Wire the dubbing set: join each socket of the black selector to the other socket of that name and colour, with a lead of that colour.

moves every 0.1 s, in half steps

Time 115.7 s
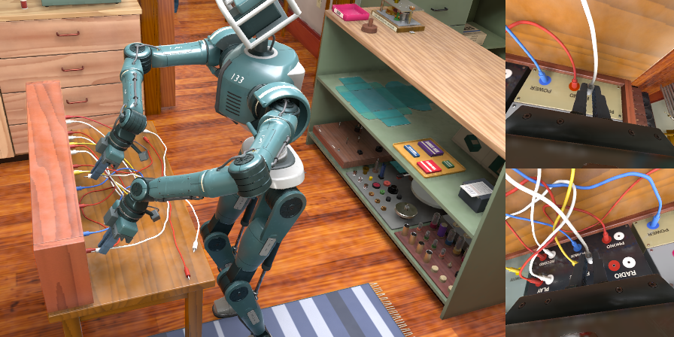C536 R399743569444582486526501403011e421684651 L418756508446582481534501406011e512679497

R507546431498488501500 L495502496
R506548434498490501500 L494502499
R504548440500490500500 L493506497
R501546450500492500500e530526456 L493510497
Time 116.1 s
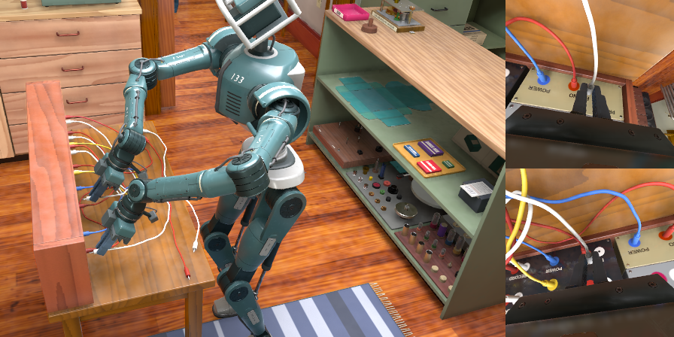C536 R400753555445582482533501406011e427691639 L417757508446582481534501406011e511680497

R495542466e524522468 L492518496
R493538480498498501500e516522481 L490524497
R493528490 L493524497
R493516497 L494516499
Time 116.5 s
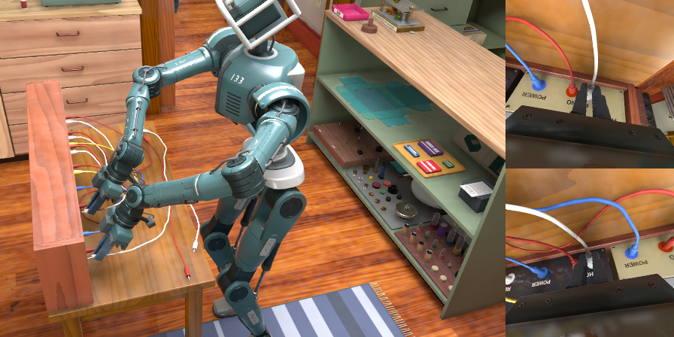C536 R399760551445581480534500406011e431695634 L415762507446582481534501406011e509682498

R497508500
hold
R500500500 L500500500
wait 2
R494500499 L496500498
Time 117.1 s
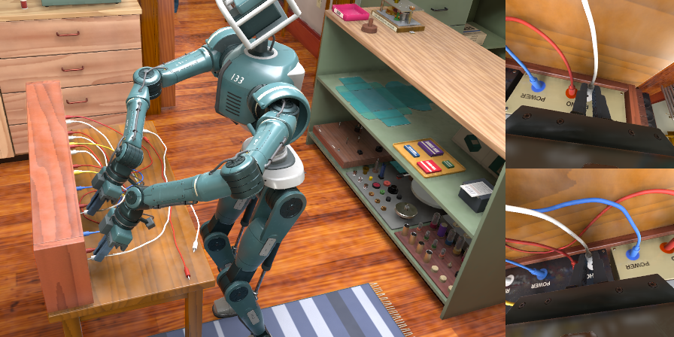C536 R399761551445581480534500406011e431696634 L415762507446582481534501406011e508682498

R490498497500500497500 L494500495
R488500494 L489500495
R485502493500500500500 L486502495
R481502494 L483500493498498501500
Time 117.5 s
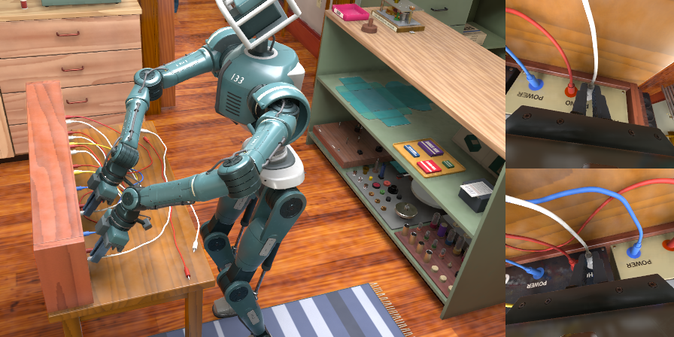C536 R396761550446582480534500406011e432697633 L413763506446582481534501406011e507682499

R476500495 L479500491
R469500495500500503500 L469498488498500504500
R463500497497502507500 L461496484
R460500496 L459496485497500507500
